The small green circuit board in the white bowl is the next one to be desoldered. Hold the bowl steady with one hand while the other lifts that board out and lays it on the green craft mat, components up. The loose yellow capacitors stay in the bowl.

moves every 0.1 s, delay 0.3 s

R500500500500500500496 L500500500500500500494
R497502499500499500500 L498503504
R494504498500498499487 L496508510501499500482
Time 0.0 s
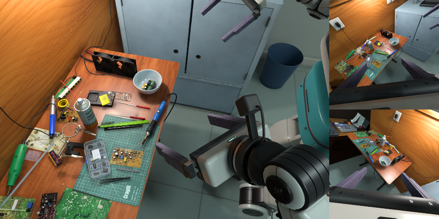C555 R541641434426560471453484587128e652641467 L509622317459568561584503554128e565629230

R489508498501496498500 L492514519502498500500
R483511497501495498478 L489520528503498499475
R478515496500493498500 L487525535503497499500
R474517496501492497486 L486528539503496500486
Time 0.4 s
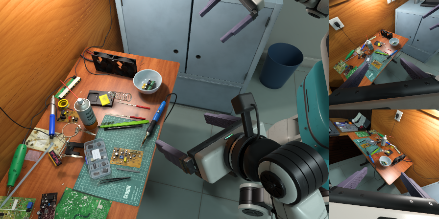C555 R538642434428562469450484585115e650640469 L508625321458567561584502555110e563631233

R471518495501491497500 L486529540504496500500
R470518496501490497487 L486529540504497500485
R470519496501490497500 L486530541504497500500
R469519496501491497487 L486529541504496500486
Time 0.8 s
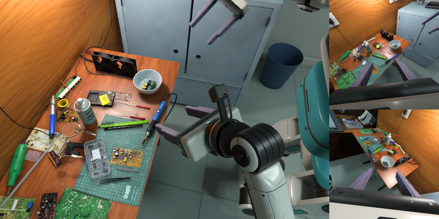C555 R527650432435565462440486579089e638637473 L502637338456565562581499559081e559640243

R470519495501491497500 L486529541504496500500
R470519494501490497487 L485529540504496500485
R470519494501490497500 L485530540503496499500
R471520494502491497488 L485530540503496499485
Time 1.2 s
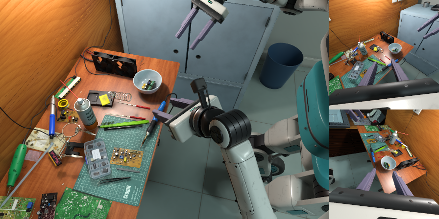C555 R514658431445569453428489569063e620640469 L496650356453562563578495563051e557649257

R472521493502491497500 L484530540504496500500
R473522492501491497500 L483530539504497500500
R474522491501491497500 L482530538504497500500
R477521491502491497500 L481529538504496500500
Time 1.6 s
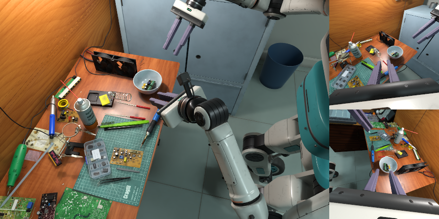C555 R501667428456572447418492556038e602640463 L490663374451560563574491567021e557656273

R481519491502493497500 L482528535504496500500
R485516492502495498500 L483524530503497500500
R490512494501496499500 L486518522502497500500
R494508496501497499500 L491511514502498500500
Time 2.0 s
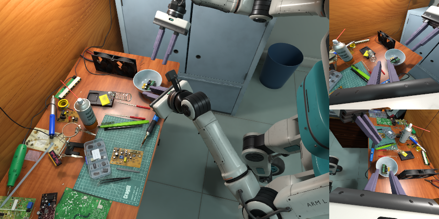C555 R491676424468575442411496544038e586635454 L482676391448557564571487569021e558659288

R497505498 L495506507
L498502502
hold
hold
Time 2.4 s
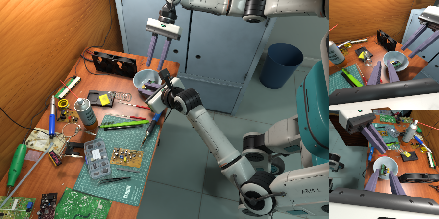C555 R487680422472576442408497540038e581633449 L478682398447555564569485571021e558658295

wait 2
L495505505
R499501499 L490510511
R497506496501499500500 L487513516
R496511491 L486514517
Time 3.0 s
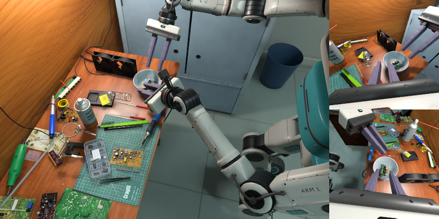C555 R488680422471576442408496540038e581633449 L478682398446555564569485571021e557658296

R495513488501499500500 L488513514
R495514489 L491510511500500500495
R494514489 L495505506
R495515489
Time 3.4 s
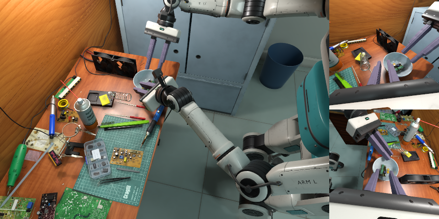C555 R486684419472577442408496539038e579633447 L472688405447555564569484571021e555654304

R496514489
R495514490 L500500499500499500495
R495513490
R496510492 L500500500500500500497
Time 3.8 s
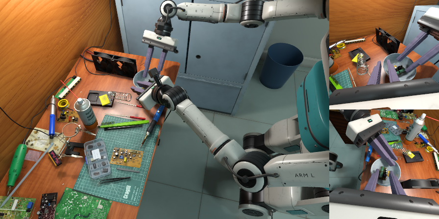C555 R484690414473577443408496539038e576634442 L470690407447555564569484571016e554653306

R499506496
R500502499 L500500500500500500497
hold
R500500500500500500495
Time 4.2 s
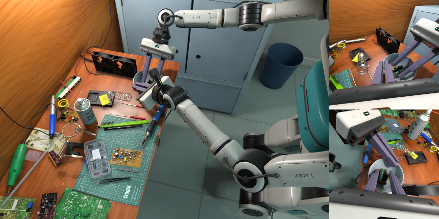C555 R482695411473577443408496539038e574634439 L470690407446555564569484571007e554654306

hold
hold
hold
R500500500500500500495
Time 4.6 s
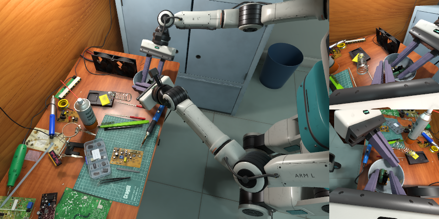C555 R482695411472577443408496539037e575634439 L470690407446555564569484571006e554654306

hold
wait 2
R500492501500500500495
R501482503
R502471504
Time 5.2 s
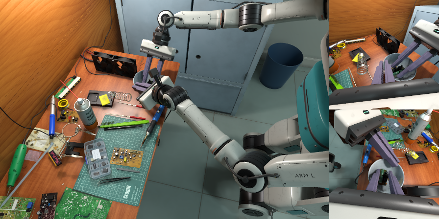C555 R482695411472577443408496539031e575634439 L470690407446555564569484571006e554654306

R502464504e502495509
R502462505
R502464505
R502472504
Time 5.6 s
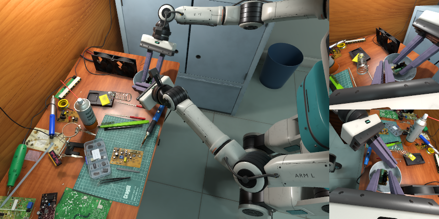C555 R483686412472577443408496539031e576633443 L470690407446555564569484571006e554654306

R501482501 L500500500500500500520
R500492501
R500497501
hold
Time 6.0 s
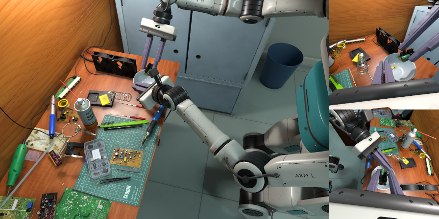C555 R483672414472577443408496539031e576630446 L470690407446555564569484571006e554654306

hold
hold
hold
hold
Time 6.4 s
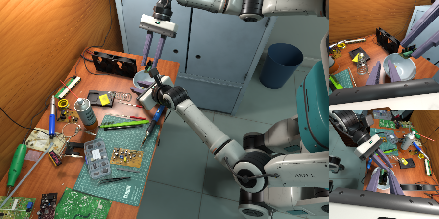C555 R483671414472577443408496539031e576629446 L470690407446555564569484571026e554654306

R499500497 L505495494499501500500
R498499494500501500500 L512490487499502500500
R497498488500503501500 L521487479498503500500
R496498483500504501500 L528486472498503501504
R493498477500505502500 L533487468498504501500
R491498470500506502500 L534489466497504500506
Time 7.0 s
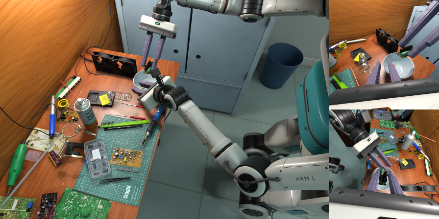C555 R483670412472577443408496540031e576630446 L474687403447556564570485570026e556656299

R489498463500507503500 L533489464497505500500
R488498458500509503500e498512483 L529489461497505501509
R487501453500510503500e496513478 L522488457497505501500
R485503450500510504500 L514487455497505500500
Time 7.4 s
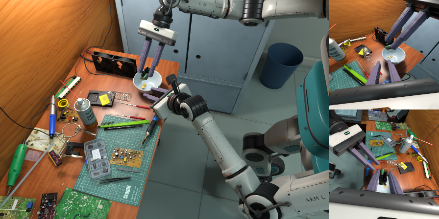C555 R479670401465576446412493547031e576634442 L488681389450558565574489567032e561661281

R485507450500511504500 L506487454497505500500
R486511451499511504500 L499486452497504500505
R487516455499510504500 L495486452497504501500
R488522460500510503500 L493486452497504501500
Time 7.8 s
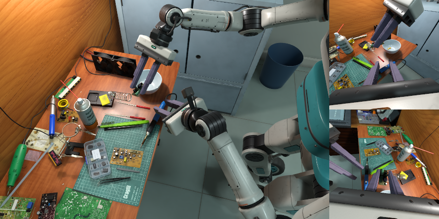C555 R473671380454575452421489560031e574638432 L496675369454560566578493562035e564657261

R491525468500509503500 L492486452497504500500
R493526476500508503500 L492486453498504500504
R495525484500506502500 L493487456498504501500
R497522489500505502500 L493488460498504501500
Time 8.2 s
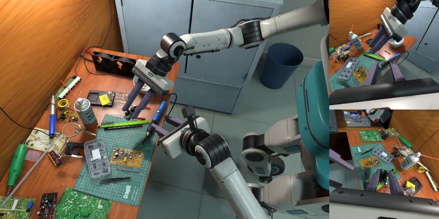C555 R467678361444572460431486571031e572642419 L494669348457562565582497557040e565646243

R498516494 L495491470498503500500
R499511497 L497495482
R499505499 L498498492499501500500
R500502499
